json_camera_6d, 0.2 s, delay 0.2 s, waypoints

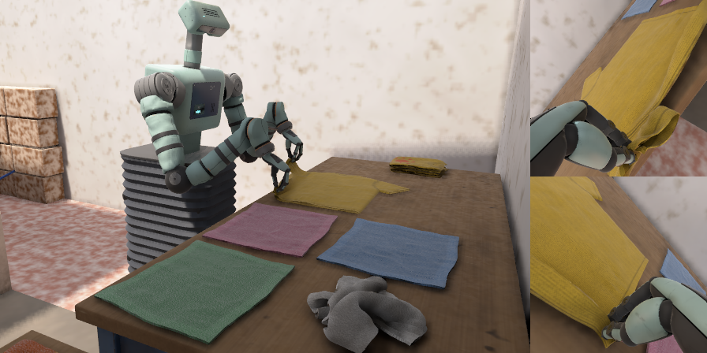R 44 37 1375, -8 96 28, 89 20 -41, 0, tips 13 32 105, 18 43 106, 3 42 105. L 110 -66 1672, -3 96 27, -83 -17 53, 0, tips 12 -31 105, 18 -41 105, 3 -40 105. Base. Camera 1214, 1 -97 -25
{"right": {"position": [0.044, 0.037, 1.375], "rotation": [0.444, -0.221, 0.868, 0.892, 0.196, -0.407], "gripper": 0.000, "thumb": [0.013, 0.032, 0.105], "index": [0.018, 0.043, 0.106], "middle": [0.003, 0.042, 0.105]}, "left": {"position": [0.110, -0.066, 1.672], "rotation": [-0.552, 0.203, -0.809, -0.833, -0.173, 0.525], "gripper": 0.000, "thumb": [0.012, -0.031, 0.105], "index": [0.018, -0.041, 0.105], "middle": [0.003, -0.040, 0.105]}, "base": [0.000, 0.000, 0.000]}

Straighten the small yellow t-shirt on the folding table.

{"right": {"position": [0.048, 0.030, 1.372], "rotation": [0.444, -0.215, 0.870, 0.885, 0.260, -0.387], "gripper": 0.000, "thumb": [0.019, 0.075, 0.078], "index": [0.015, 0.015, 0.089], "middle": [0.005, 0.028, 0.096]}, "left": {"position": [0.132, -0.089, 1.655], "rotation": [-0.564, 0.199, -0.802, -0.826, -0.148, 0.544], "gripper": 0.000, "thumb": [0.019, -0.072, 0.079], "index": [0.014, -0.015, 0.089], "middle": [0.005, -0.026, 0.097]}, "base": [0.000, 0.000, 0.000]}
